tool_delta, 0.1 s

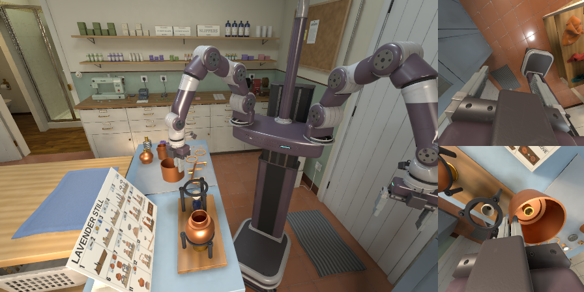R -172 513 728, -1 100 1, -85 -1 53, 7. L 542 469 418, 0 100 0, -86 0 50, 94. Base. Camera 1585, 0 48 88, 100 -1 0

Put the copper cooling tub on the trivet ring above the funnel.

R509446480501500505493 L500500500500500500500 B500500500
